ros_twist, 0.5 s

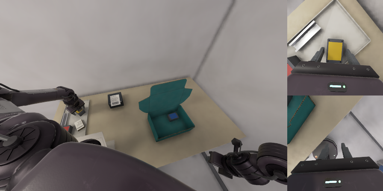R 333 -249 142, 20 0 -98, 0 -100 0, 40. L 279 707 36, 4 36 -93, 99 -10 0, 71. Base. Head 26 49. Camera 124 36 718, 59 29 -75, 43 -90 0

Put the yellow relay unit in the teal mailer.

right_twist: {linear: {x: 0.000, y: 0.000, z: 0.000}, angular: {x: 0.00, y: 0.00, z: 0.00}}
right_gripper: {position: 0.040}
left_twist: {linear: {x: 0.001, y: 0.000, z: 0.000}, angular: {x: 0.00, y: 0.00, z: 0.00}}
left_gripper: {position: 0.032}
cmd_vel: {linear: {x: 0.000, y: 0.000}, angular: {z: 0.000}}
head: {pan: 0.00, tilt: 0.00}
